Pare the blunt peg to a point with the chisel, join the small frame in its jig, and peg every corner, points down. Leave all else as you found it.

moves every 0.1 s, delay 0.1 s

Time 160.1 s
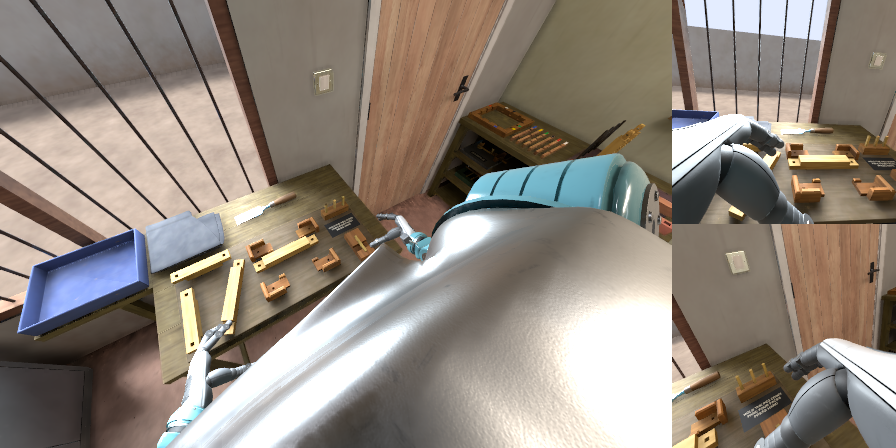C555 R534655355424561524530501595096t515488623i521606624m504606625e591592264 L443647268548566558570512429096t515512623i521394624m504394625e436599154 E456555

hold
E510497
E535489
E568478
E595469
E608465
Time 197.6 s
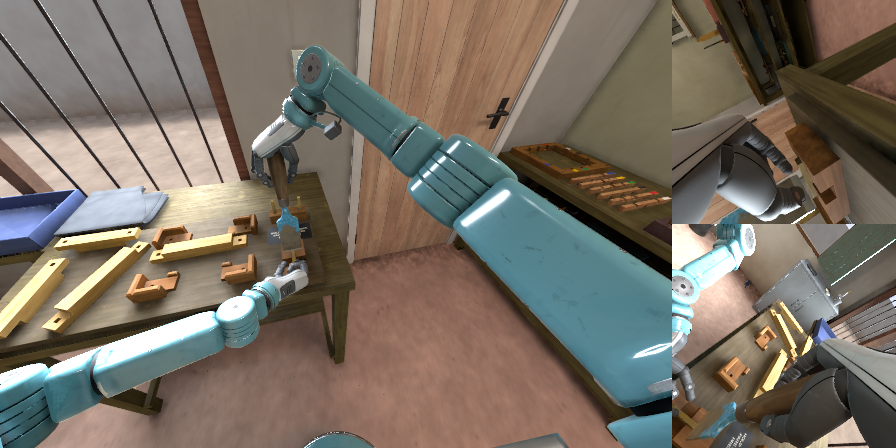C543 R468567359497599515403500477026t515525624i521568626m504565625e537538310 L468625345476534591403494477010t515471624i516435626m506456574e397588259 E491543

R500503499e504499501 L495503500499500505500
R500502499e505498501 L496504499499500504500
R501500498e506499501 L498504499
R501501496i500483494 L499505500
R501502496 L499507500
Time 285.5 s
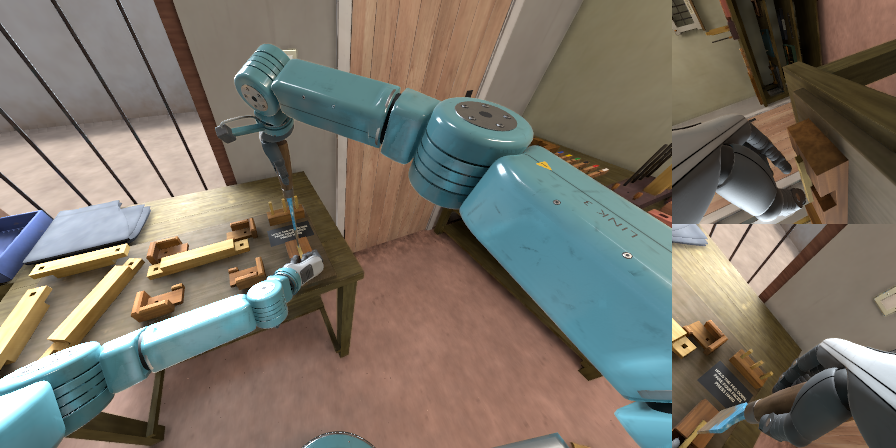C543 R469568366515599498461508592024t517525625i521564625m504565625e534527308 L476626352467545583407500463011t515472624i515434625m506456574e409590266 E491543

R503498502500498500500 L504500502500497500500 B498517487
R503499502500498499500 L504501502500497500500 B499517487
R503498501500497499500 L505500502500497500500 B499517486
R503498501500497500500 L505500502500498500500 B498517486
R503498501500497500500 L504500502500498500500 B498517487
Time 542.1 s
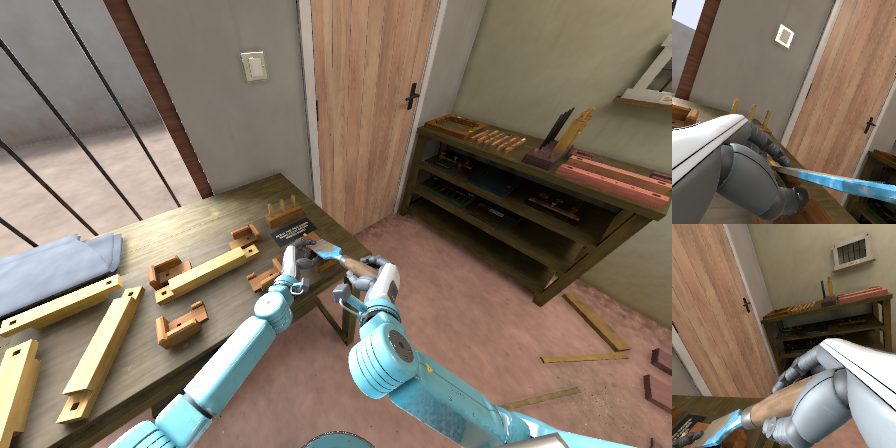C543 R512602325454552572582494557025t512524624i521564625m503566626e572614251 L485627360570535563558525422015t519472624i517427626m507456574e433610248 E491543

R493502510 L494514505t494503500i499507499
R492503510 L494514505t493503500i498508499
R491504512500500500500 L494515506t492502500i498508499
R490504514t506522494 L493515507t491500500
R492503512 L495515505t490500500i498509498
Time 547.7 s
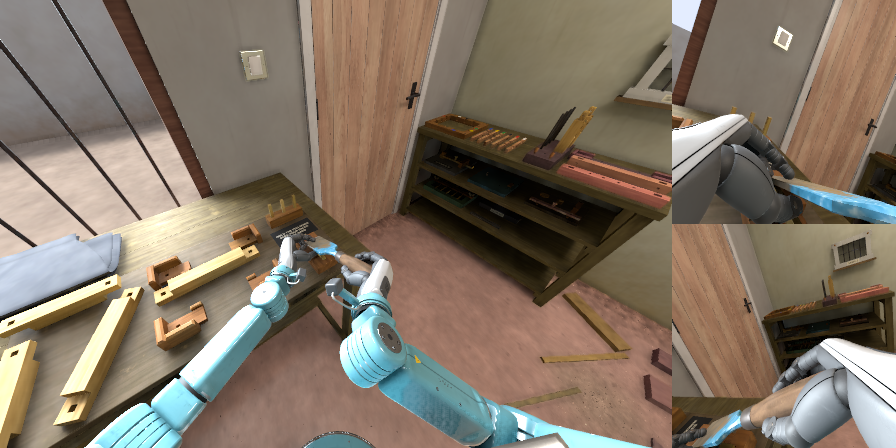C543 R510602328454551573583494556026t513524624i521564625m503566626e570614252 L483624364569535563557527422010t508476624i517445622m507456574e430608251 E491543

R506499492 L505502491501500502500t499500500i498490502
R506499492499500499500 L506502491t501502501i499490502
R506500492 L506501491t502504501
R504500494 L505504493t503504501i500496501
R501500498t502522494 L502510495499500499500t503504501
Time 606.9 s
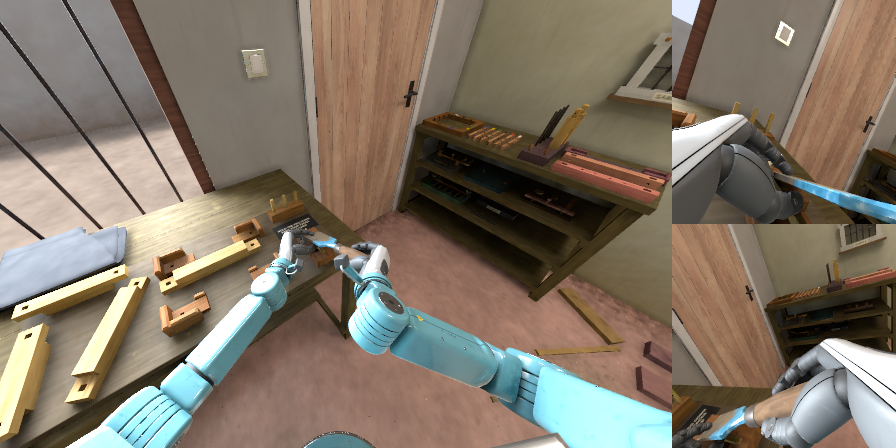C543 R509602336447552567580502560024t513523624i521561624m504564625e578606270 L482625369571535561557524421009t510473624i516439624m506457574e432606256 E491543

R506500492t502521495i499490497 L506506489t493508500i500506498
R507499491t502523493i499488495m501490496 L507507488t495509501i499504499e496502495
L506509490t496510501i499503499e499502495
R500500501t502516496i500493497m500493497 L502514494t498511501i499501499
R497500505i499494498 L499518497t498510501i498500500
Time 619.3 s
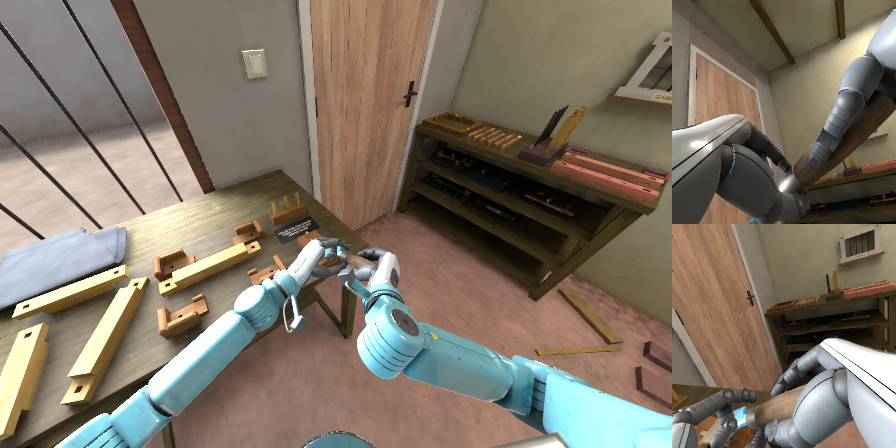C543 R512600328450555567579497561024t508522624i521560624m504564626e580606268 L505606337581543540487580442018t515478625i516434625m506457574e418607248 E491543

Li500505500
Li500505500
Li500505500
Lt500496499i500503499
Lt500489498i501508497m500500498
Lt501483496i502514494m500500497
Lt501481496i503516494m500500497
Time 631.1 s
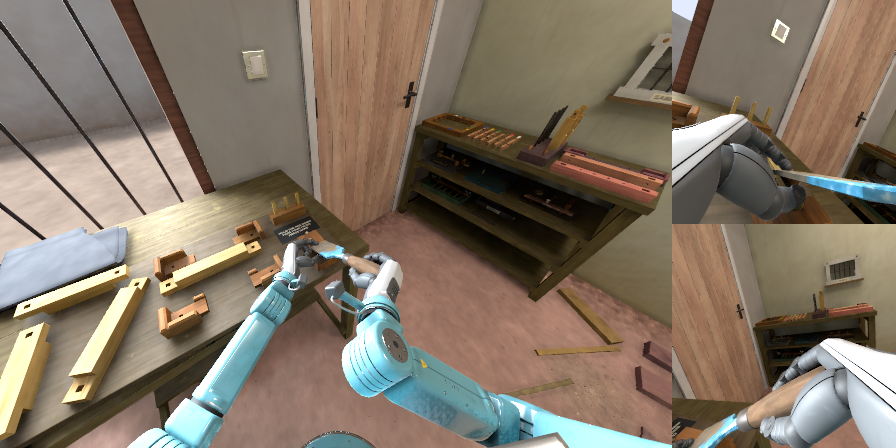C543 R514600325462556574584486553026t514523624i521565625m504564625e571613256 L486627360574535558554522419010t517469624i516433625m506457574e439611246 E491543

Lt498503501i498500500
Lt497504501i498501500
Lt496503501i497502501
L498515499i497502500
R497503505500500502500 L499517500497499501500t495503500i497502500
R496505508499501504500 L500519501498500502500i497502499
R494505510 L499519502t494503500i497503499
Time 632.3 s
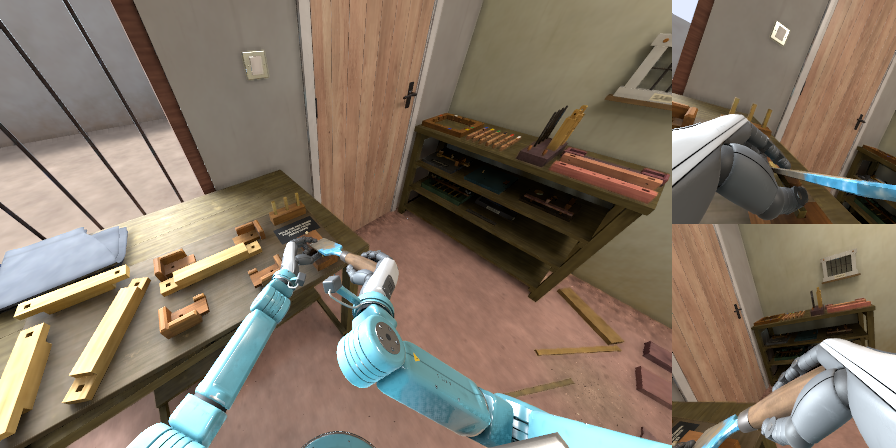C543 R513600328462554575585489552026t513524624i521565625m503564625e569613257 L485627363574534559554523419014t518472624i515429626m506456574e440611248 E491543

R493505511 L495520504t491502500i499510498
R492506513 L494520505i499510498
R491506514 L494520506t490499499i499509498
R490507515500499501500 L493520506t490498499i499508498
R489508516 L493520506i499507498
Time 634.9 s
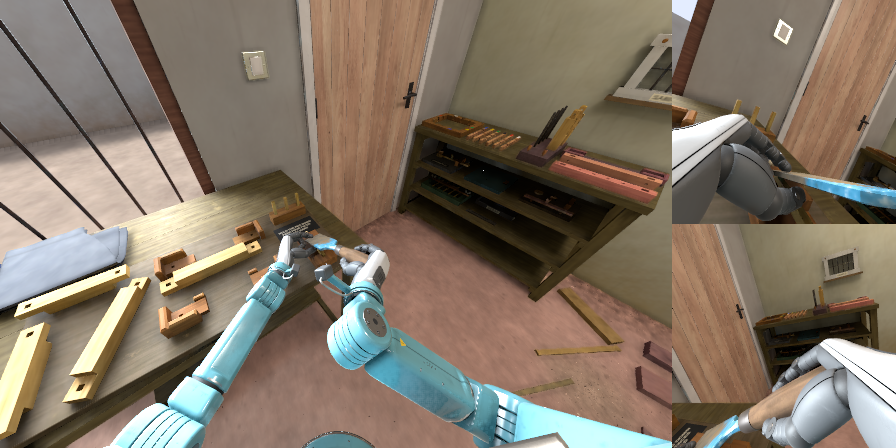C543 R509600333461553575585489551025t512524624i521564625m503564625e565613260 L481627368574533559554523419011t515471624i515433626m506456574e438608253 E491543

R501504499499499501500e507500499 L504504500500499504500
R502503496e508500499 L505499500501500503500i501513496
R504501494499499500500 L507500496i501510497
R506498492498499500500i499485495 L507502492i500505498
R507497490498499499500 L508503489500500501500t495506501i499500500
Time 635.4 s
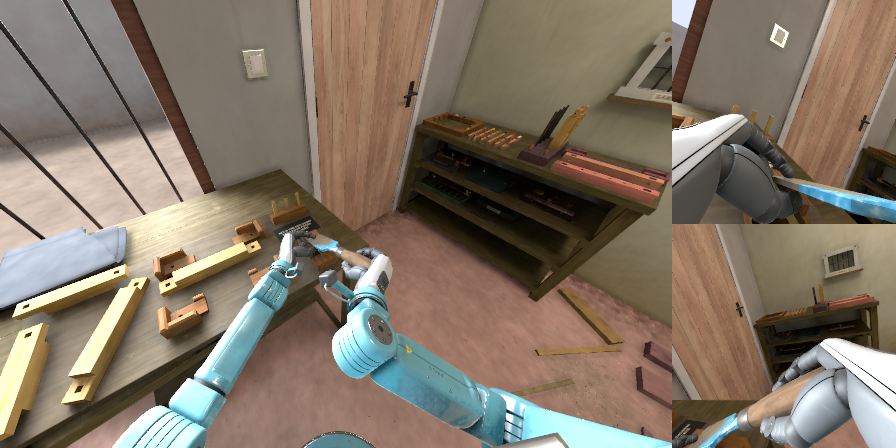C543 R511601330460553575585491552026t514524624i521565625m503564625e568613257 L483625367572536560554526420006t510472623i516444623m506457574e439609251 E491543

R506497490498499499500 L507503489t497506501i499498501
R506497491498500499500 L507503489501500501500t498506501i498495501
R506497491498500499500t501523494e500502491 L506504489t499506501i498493502
R502499496e498502493 L504509492499500500500t500505501i499492502
R498501502500500500500 L501515496497500498500t500505501
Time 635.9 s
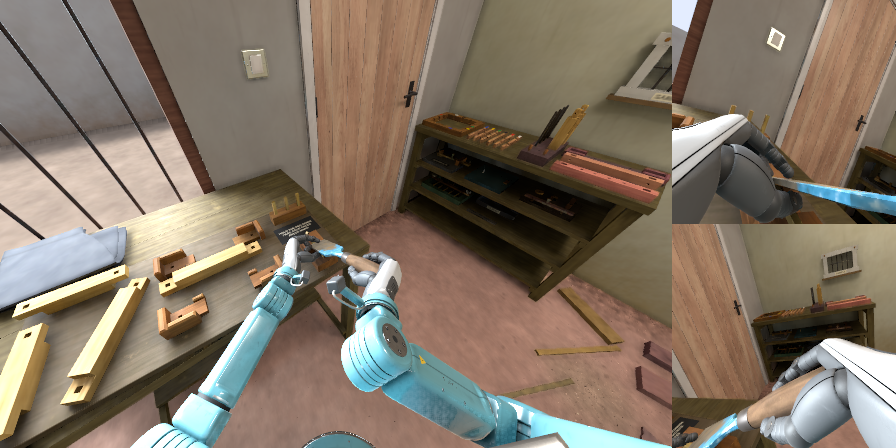C543 R514600325461556573585491552026t514523624i521565625m503564626e570613254 L487625362571536561554528420009t510473624i516441624m506456574e442611246 E491543

R496503506501500501500 L499519498495500498500t500504501
R495504508 L498521499495500498500i500498500
R494505509 L497521501i499500500
R493505511 L496520503
R492506512t505523493 L495519505t494507500
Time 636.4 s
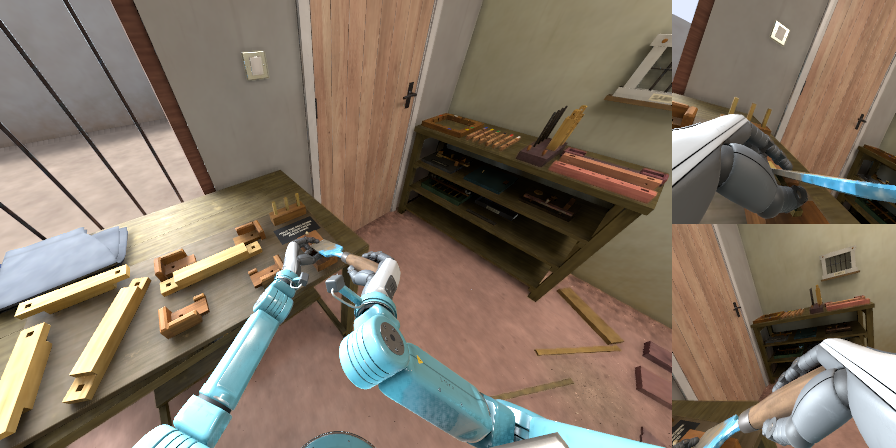C543 R513600327461555574585491552025t511524624i521564625m503565626e568613255 L486627363573534559555523419011t517471625i517433626m506456574e442611248 E491543

R493504511500499501500 L495518505i498505499
R494503509 L495518503t491503500i498509499
R494502508 L494518502t490500499i498511498
R493503510 L494518503t490499499i498512498
R493504511 L493518504t489497499i498512498
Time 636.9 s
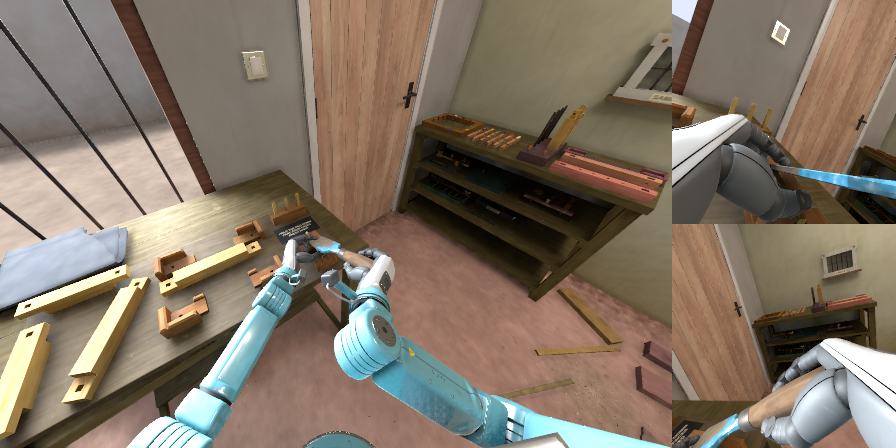C543 R511600330461554574585491552025t513524624i521564625m503564626e566613256 L485627365573533559555524420020t519478626i516429627m506456574e441610250 E491543

R492505512 L492519505t489494498i498512497
R491506514500499500500 L492519506t489492498i499512497
R489507515 L492520506t489491497
R488508516 L491520505t489492498i499509498
R490508514500498501500 Lt490493498
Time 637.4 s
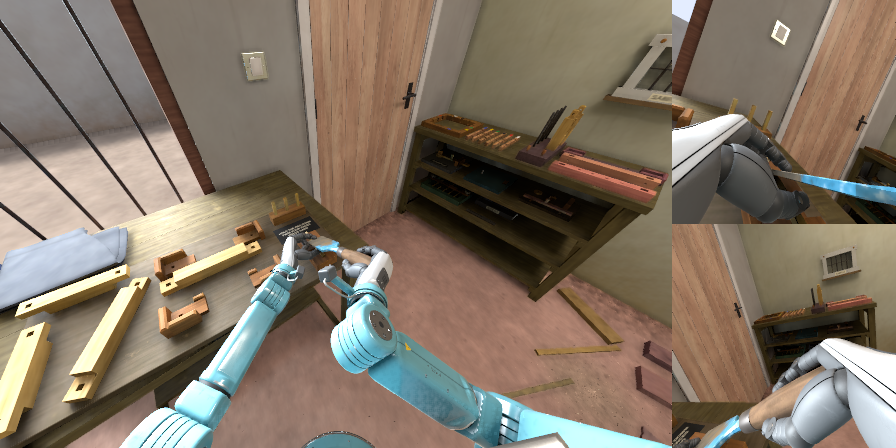C543 R510600332461554575585491551025t512523624i521564625m503564625e564613258 L484627368573533559555524420015t516475625i515434625m506457574e440609253 E491543

L493520502t490493498i499509498
hold
R490508513
Lt491495498
R491508510500499500500 L494517501
R493508506 L494511501497500503500i499507498
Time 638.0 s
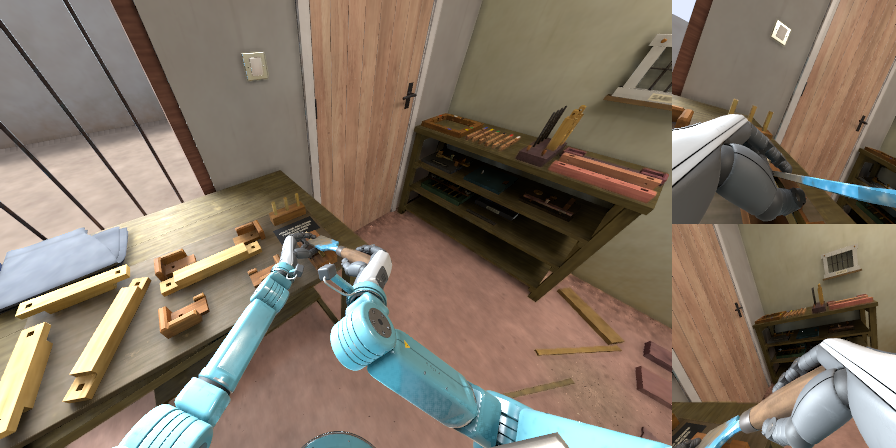C543 R510600332461554575585491551025t512524624i521564625m503564625e564613258 L483627369573533559554524419010t515471624i515436625m506457574e440609254 E491543

R495508502e504500499 L494505501498500504500
R499506499 L495498500500500503500
R501504496 L498496497501500502500t492498499i499505499
R503500494499499500500 L502497493t495500499i499502499
R505498492498500499500 L505499490501500501500t498502500i499496501
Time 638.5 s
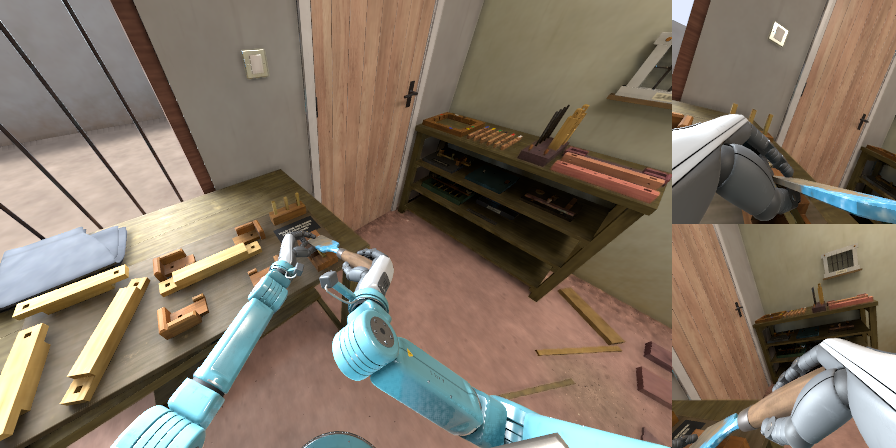C543 R511601329460553575585491552026t514523624i521564625m503564625e567613255 L483625367572536559553526419003t510467623i516441624m506457574e438609251 E491543

R506497491498500499500 L506500489t501504501i499494501
R506497490498500499500 L507501489501500501500t502504501i499494501
R506497491498499499500 L507500490t503504502
L505504492500500500500t504503501
R500500500 L502510495498500498500t504502501
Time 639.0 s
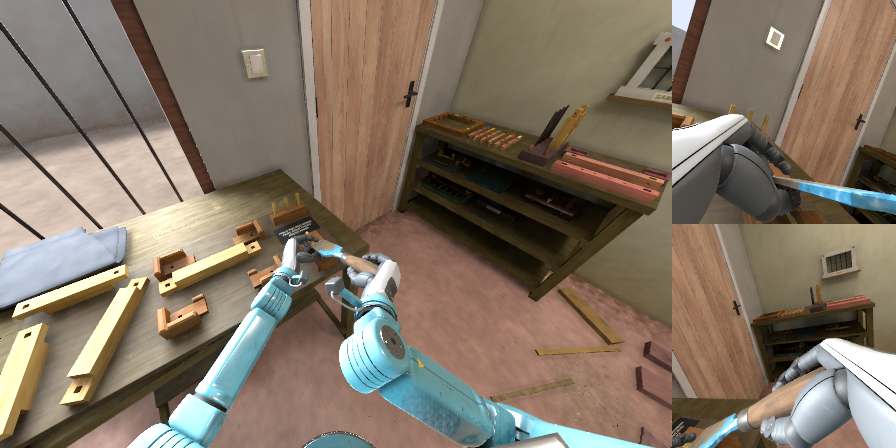C543 R514600325461556573585491552026t514523624i521564625m503564626e568614252 L486625362571536560553527420009t510470624i515436625m506456574e440611246 E491543

R497502505500500500500 L499516498496500497500t504501500
R495503507 L498519499495500498500
R494504508500500501500 L497521501495500499500
R494504510 L497520502t499504501i499503500
R493505511500500500500e497499508 L496519504t498504501i499504500
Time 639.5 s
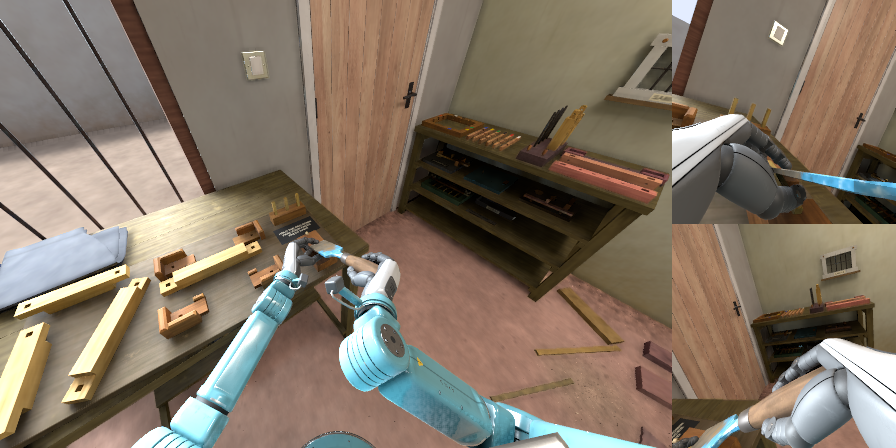C543 R513600326461555574585491552025t512523624i521564625m503564626e568614254 L486628362573535559554524419010t517469624i517431626m506456574e441611247 E491543

R492505512 L496518505t496505501i498506500
R493503510500499500500 L495518504i498510499
R494502509 L495517503t493503500i497512497
R494503510 L495518504i497513497
R493504511 L495518504t492500500i498514497
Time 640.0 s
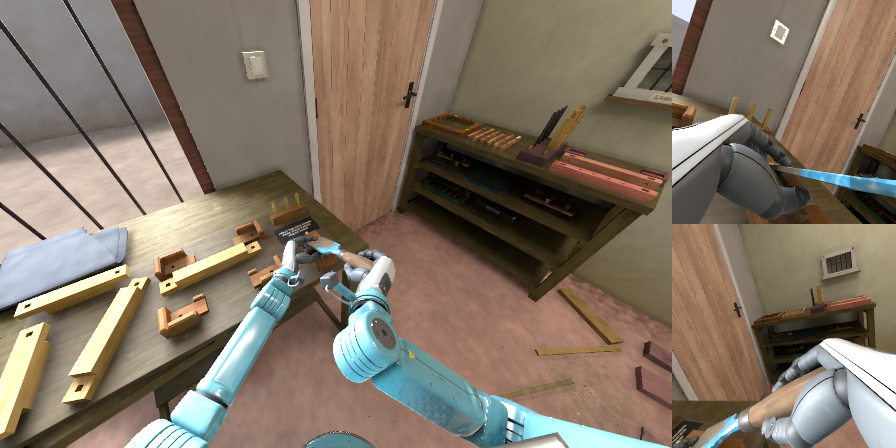C543 R511600329461554575585490551025t512523624i521564625m503564626e566613256 L485628364574534559554523419016t519474625i517428627m506456574e440610249 E491543

R492505512500499501500 L494519504t492499500
R491506513 L493519505t491498499i498513497
R490507515 L493520506i499512497
R488508516 L493520506t491497499i499511497
R489509514 L493517505496499502500t491496499
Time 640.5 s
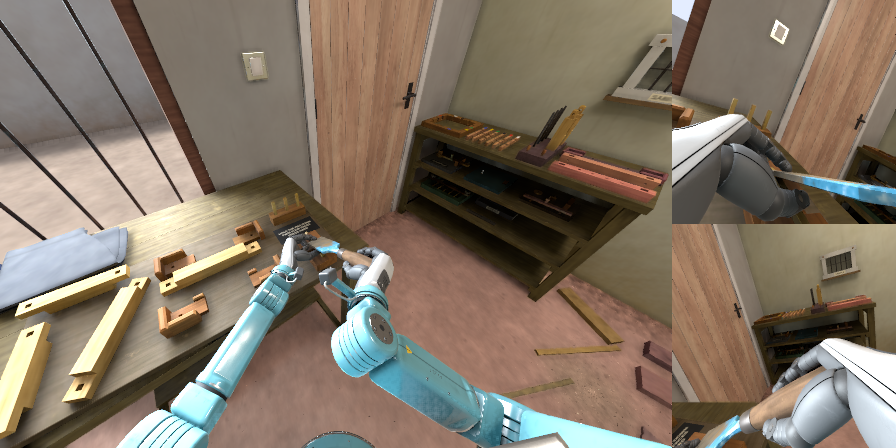C543 R511600331461554575585491551025t511523624i521564625m503565625e565613258 L484627367574534558554524419014t517475625i515435625m506456574e439609253 E491543

R495506508 L496511502497499502500t491497499
R502503498 L501504498499500503500t490498499i500515496
R505501493 L503496498501500503500
R506499492 L503494497501500503500i501514496e497500498
R506497491499500500500 L504497494t493501499e498502495
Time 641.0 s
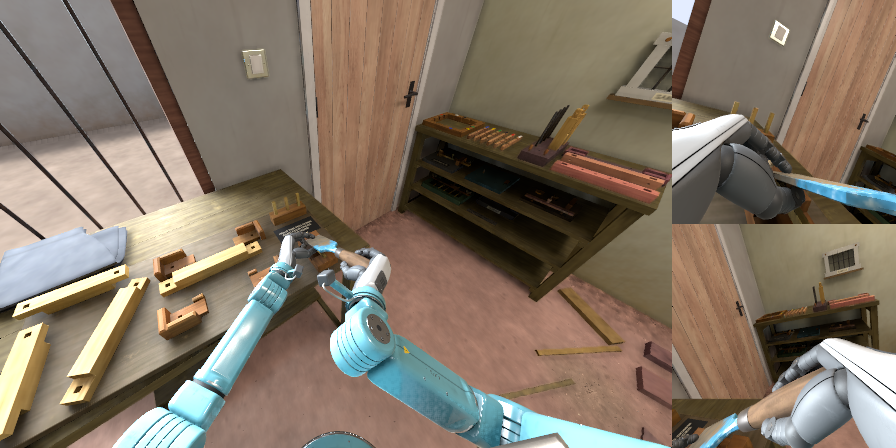C543 R510602330460554574585491552026t513523624i521564625m503564626e566613255 L483626367572536559554525419008t514470624i515437625m506457574e439609251 E491543

R506496490498500499500 L506499491501500501500t497502499i499505498e501503492
R506497490 L507501490t499503500i498501500e504504491
R506497491498500499500 L507501490t501504501i498498501e505503490
R506497492498500498500 L506501490t502504501i497496501e505503490
L505504492t503503501i497495501e504503492
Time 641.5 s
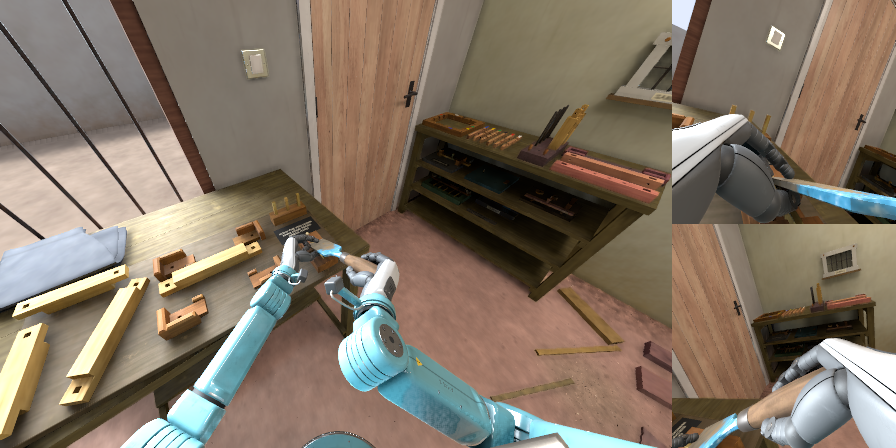C543 R513600326461555574585491552026t513523624i521564625m503564626e568614253 L486625363572536560553527420005t510470623i516444623m506457574e439610247 E491543

R500500500 L502510496498500499500t503502501i497494501e503502497
R497502504500500501500 L499516499496500498500t503501501i497495501e502500500
R495503507 L497522500495500498500t503500500i497496500e502499501
R495504508 L496523500495500498500e501500501
R494504510500499500500 L495522502e500500502
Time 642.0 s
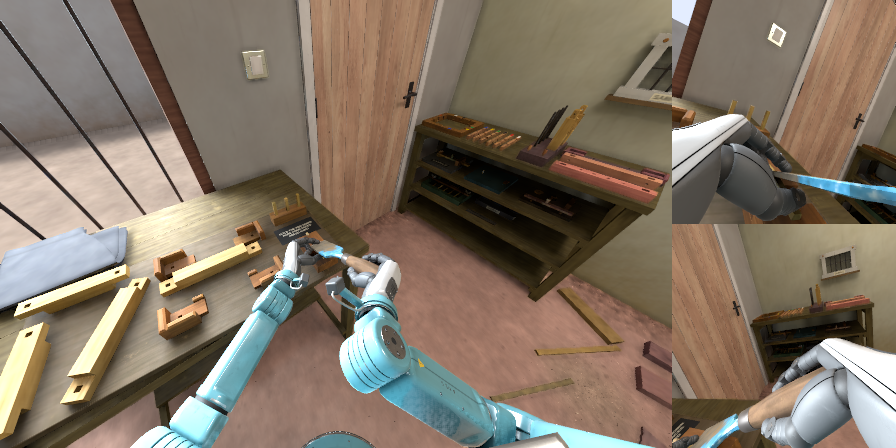C543 R513600326461555574585491552026t513523624i521564625m503564626e568614254 L487627362573535559554525419012t515472625i515433626m506456574e440611247 E491543

R493504512 L494521505495499501500e499500503
R492504512 L494521505i497504499e498499504
R491506513 L493520506t498500500i497504500
R490507514 L493519507t496500500i497505500
R489508516500500501500 L493520507
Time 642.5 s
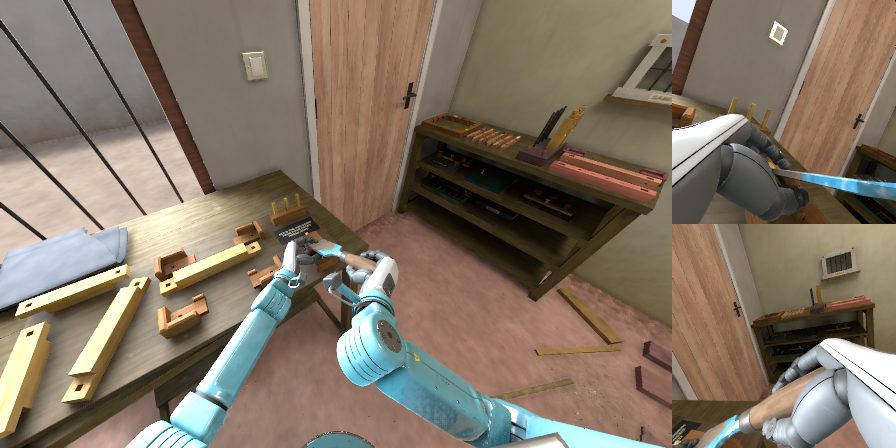C543 R512599328461555574585491552025t511523624i521563625m503564626e567614256 L486627364574534559553524419013t518473624i515433625m506456574e440611249 E491543

R488509517 L492520507t495499500i497503500
R492505513 L494520505t495499500
R494503510500499500500 L496520503t494499500i498512498
R494504511 L496520504i499513498
R492505512 L495520505t493499499i499514497
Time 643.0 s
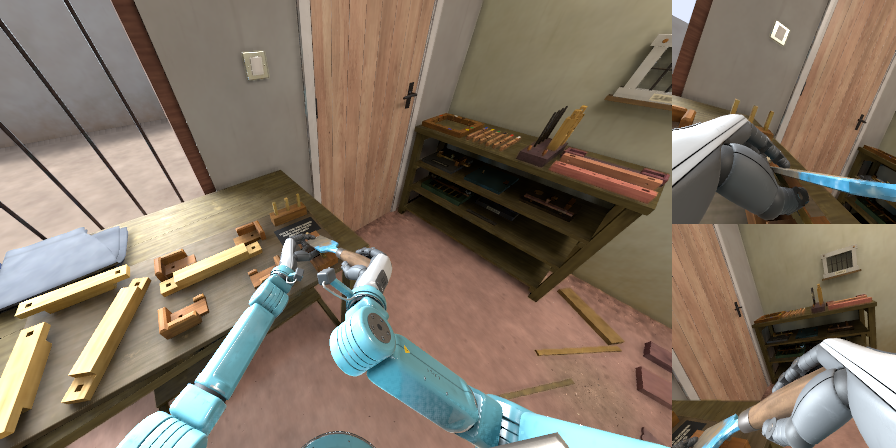C543 R510601331461554575585491551025t512523624i521563625m503564626e565613257 L484627366574534559554524419015t518473625i514428627m506456574e439609252 E491543

R492505512 L495520504t493498499i500513497
Re498499506 Lt492498499i499513497
Lt492497499i500512497
R493507511 Li500512497
Lt491496499i500513497
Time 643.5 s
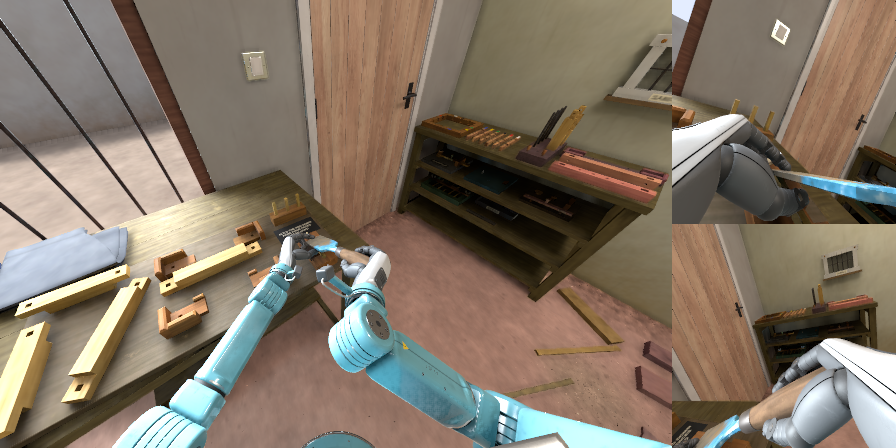C543 R510600332461554575585491551025t511523624i521563625m503564626e564613258 L483627368574534559554524419014t517474625i515432626m506457574e438609253 E491543

R493507510 L497519501i500513496
R494507506501499499500 L498514501497500502500
R495507502503499497500 L499507502498500503500t490495498i500514496
R497506499502499497500 L499501502499500503500
R500504497 L500495500501500503500
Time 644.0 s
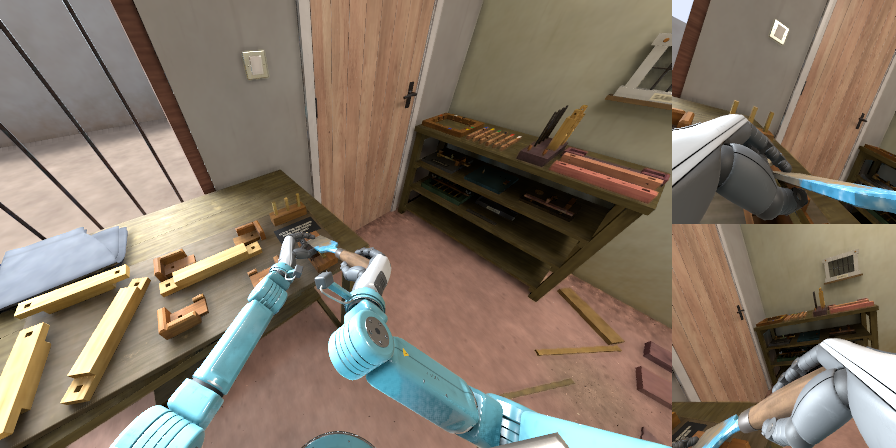C543 R510601330462553576585487552026t512523624i521564625m503564626e565613256 L483627367573535558553524419010t515471625i515435625m506457574e438609252 E491543

R503501496499499499500 L503495494502500502500i500510497
R504498494 L506498487502500502500
R505496492498500498500 L507499484502500502500t499501500i499502500
R505494492497500498500 L506500484t501502500i498500500
R502491498496499497500e496499508 L502500488502500501500t505503501i498500500
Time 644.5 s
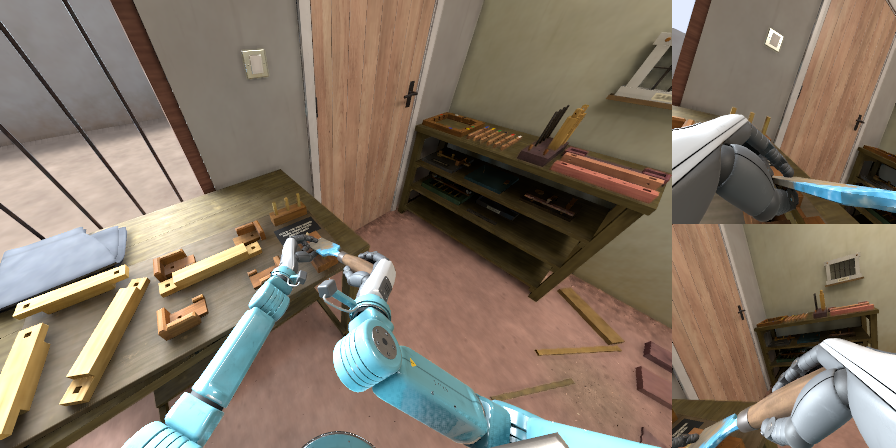C543 R512600326462555574584486553026t513523624i521564625m503564626e567613254 L485625362572536560552529420004t508468623i516441624m506457574e438611247 E491543

R499488505495499496500e490497515 L497500491503500501500t506503501i498499500
R497487510494499495500e485496518 L490498492504500502500i498499500
R497487510493499495500e484496518 L485497489504500503500t503501501i498499500
R497487509493499495500e483495519 L483496487505500505500i498498500
R497487510494499495500e484494519 L483495487506501507500t501500500
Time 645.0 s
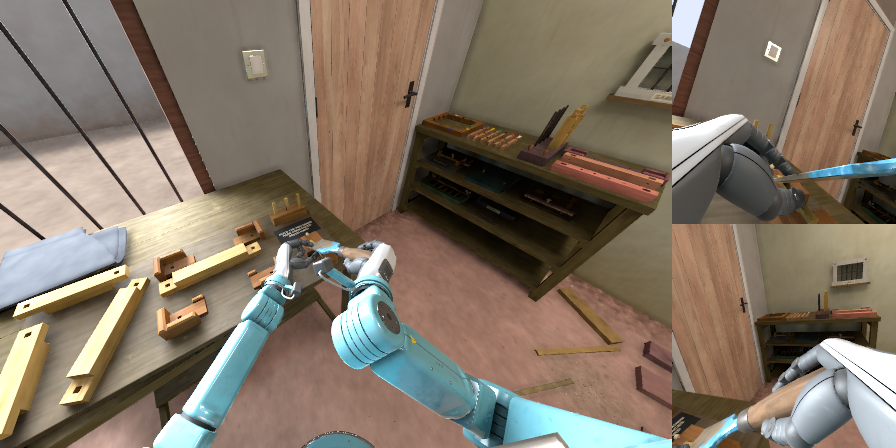C543 R511594329464565568582486556026t513523624i521564625m503564626e562612260 L481624356570535562551536422009t514472624i515439625m506456574e437613241 E491543

R496487510494499495500e484493519 L485494488505501510500i499497500
R496487510494499495500e484492519 L489494489504501513500
R496487510495499495500e484492519 L494495491503501516500i500498500
R496488511495499495500 L497495493502502518500
R495488511494499495500 L498495493502502519500
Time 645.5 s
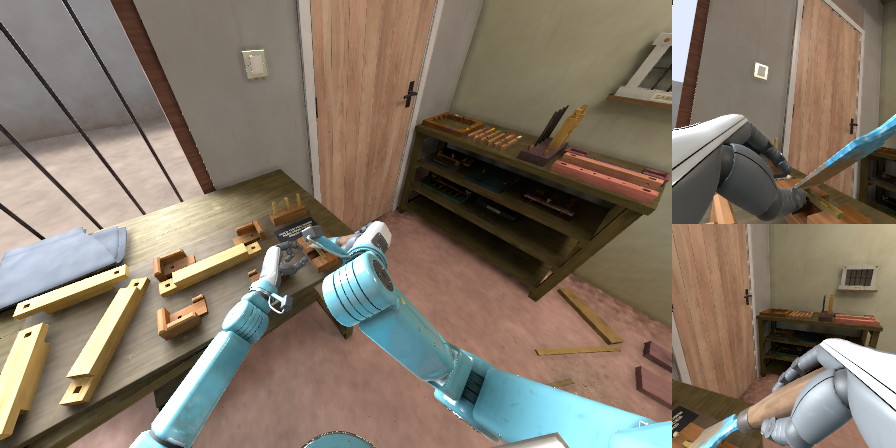C543 R509588334468574560579485560026t513523624i521564625m503564626e554608270 L475621351562546564540552424010t515471624i515436625m506456574e428613235 E491543

R495488511494499495500e479491511 L498495493502502520500
R495488510495499495500t502524493e475493504 L498495493502502520500e471488511
R494489511495499495500e474493503 L498495493501502520500
R493489511495499495500e475491504 L498495493501501519500
R494490510495499496500e477490504 L499496494501501519500
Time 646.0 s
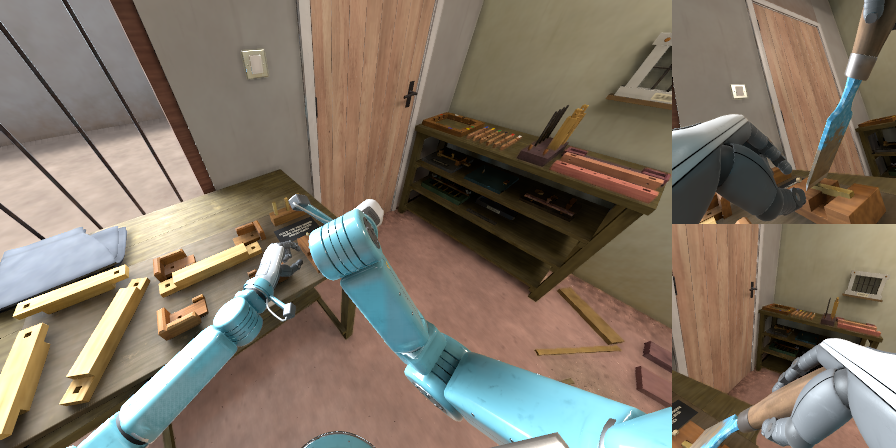C543 R507582339473582551576485563026t512523624i521564625m503564626e542603275 L473619347544563564516564425010t515471624i515435625m506456574e413608240 E491543

R496493506497499497500e486494503 L499496494502502519500
L499496494501502520500
R500499500 L500496494501502520500
L502498495501503519500
L503500497501503519500
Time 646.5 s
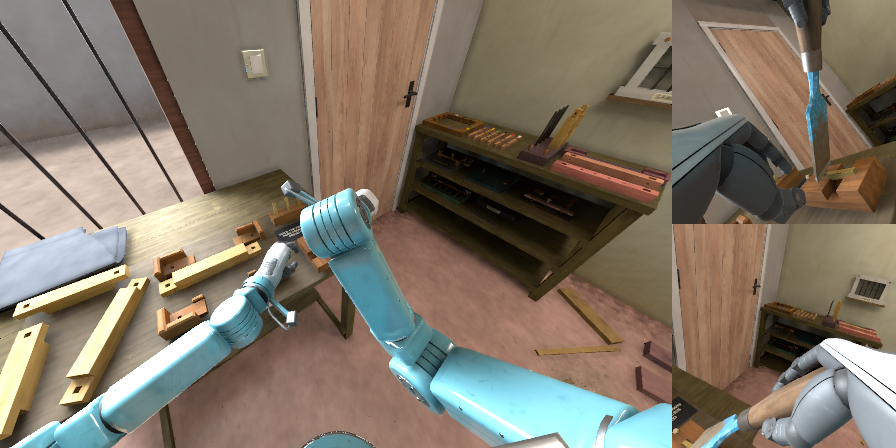C543 R505580341476585547575485565026t512523624i521564625m503564626e536601277 L472617344521573565490567427010t515471624i515435625m506456574e405602246 E491543

L505500499501502519500
L506501500501502519500
L506501500501503520500
L505502500501503520500e501491517
L505502500500503519500
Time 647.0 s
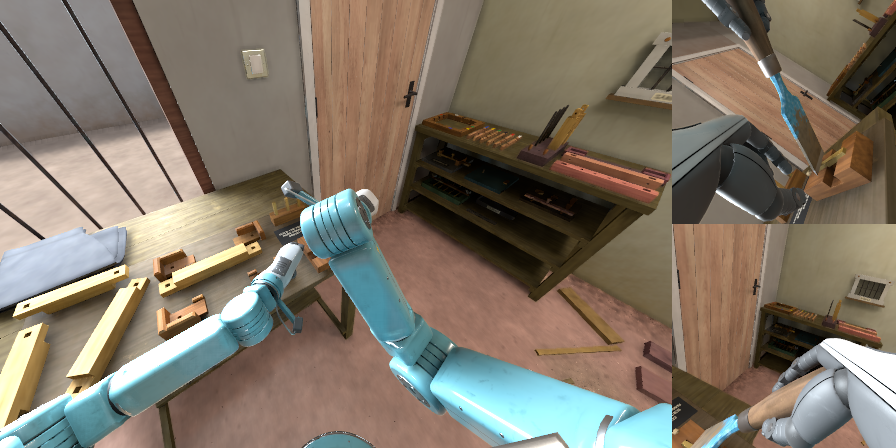C543 R505580341476585547575485565026t512523624i521564625m503564626e536601277 L474618343498575566464561429010t515471624i515435625m506456574e405598252 E491543

L505502500500503519500
L506502500501503519500
L506502500501503519500
L505502500501503519500
L506503501500503520500
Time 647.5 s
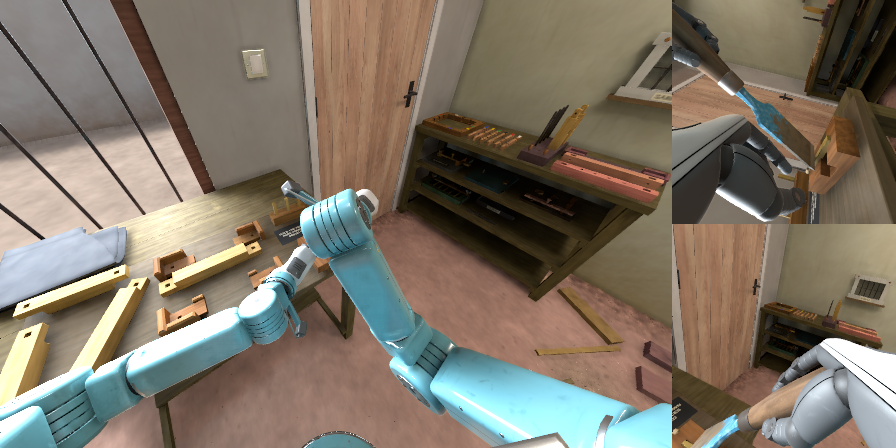C543 R505580341476585547575485565026t512523624i521564625m503564626e536601277 L476619344476570568441545433010t515471624i515435625m506456574e407595260 E491543

L508504503501503520500
L510506507501502519500e516494517
L512508510501502519500
L513508512501503519500
L513509513500503519500
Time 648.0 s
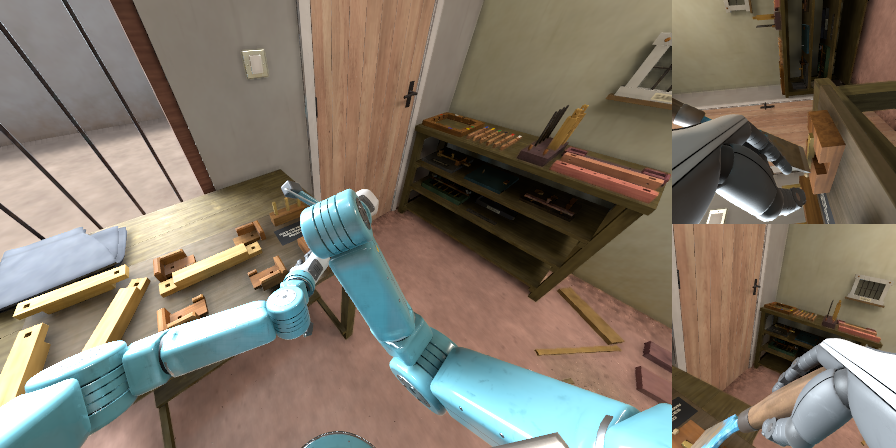C543 R505580341476585547575485565026t512523624i521564625m503564626e536601277 L480621347456556570426522436010t515471624i515435625m506456574e415593268 E491543

L512509515499503517500
L512508516499503514500
L509507518498504509500
L507506519496505504500
L504504518494504500500
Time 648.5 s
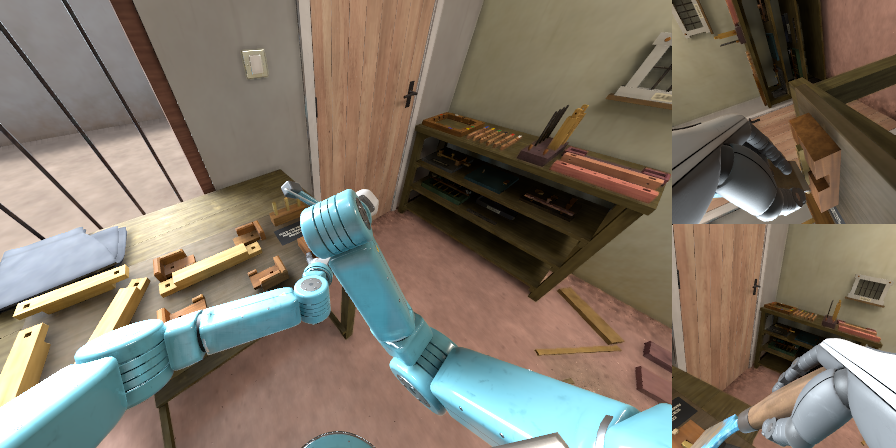C543 R505580341476585547575485565026t512523624i521564625m503564626e536601277 L485625356448545572419502441010t515471624i515435625m506456574e426590275 E491543

L503502516494503497500
L502502512495503497500
L500501508497502497500
L500501504
hold
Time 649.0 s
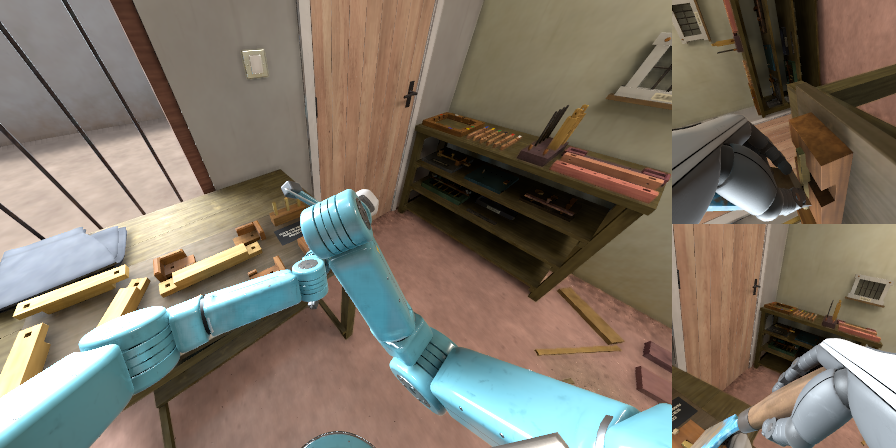C543 R505580341476585547575485565026t512523624i521564625m503564626e536601277 L486626362453553571417500445010t515471624i515435625m506456574e428586278 E491543

hold
hold
R497498505499500500500
R494497510499500499500
R492497512498500499500e496491511
R492498511498499499500e498491512
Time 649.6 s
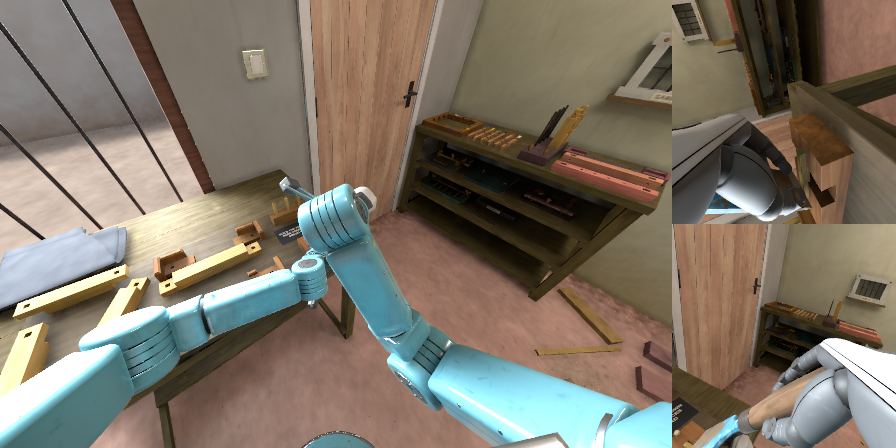C543 R504580343476585547575486565026t512523624i521564625m503564626e535599278 L486626362453553571417500445010t515471624i515435625m506456574e428586278 E491543

R492498511498499498500e498491511 L501503500
R492499512e499491511 L501507499500501500500
R492500512499500498500e500491511 L501509499
R493501511498500498500e500491510 L501508500
R496499507 L504504502
